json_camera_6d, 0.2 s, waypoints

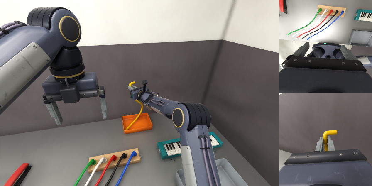R -54 -37 878, -55 -38 74, 83 -27 48, 14. L -160 66 370, 0 85 52, 98 -11 19, 110. Base. Camera 1627, 0 -85 -53
{"right": {"position": [-0.054, -0.037, 0.878], "rotation": [-0.019, -0.886, -0.464, 0.833, -0.271, 0.483], "gripper": 0.014}, "left": {"position": [-0.160, 0.066, 0.370], "rotation": [-0.219, -0.511, 0.831, 0.976, -0.115, 0.186], "gripper": 0.110}, "base": [0.000, 0.000, 0.000]}

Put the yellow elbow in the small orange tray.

{"right": {"position": [-0.030, 0.012, 0.886], "rotation": [-0.064, -0.912, -0.406, 0.795, -0.292, 0.531], "gripper": 0.000}, "left": {"position": [-0.160, 0.066, 0.370], "rotation": [-0.219, -0.512, 0.830, 0.976, -0.115, 0.186], "gripper": 0.110}, "base": [0.000, 0.000, 0.000]}
